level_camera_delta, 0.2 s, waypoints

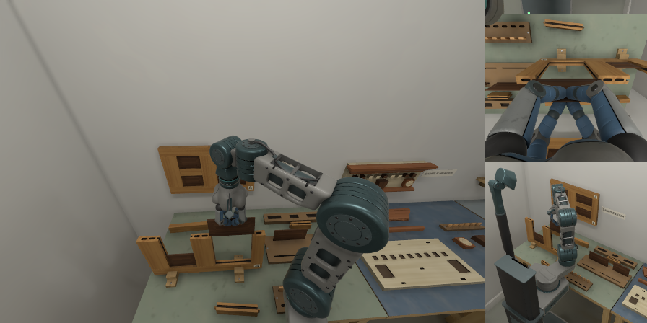R -38 455 370, 0 100 0, -75 0 67, 6, tips 0 -12 156, 12 0 156, 0 13 156, -13 0 156. Base. Camera 785, 0 52 86, 100 0 0

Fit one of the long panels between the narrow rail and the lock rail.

R500522500500500500494t500535470i453500450m500452450r549500449 B500500500
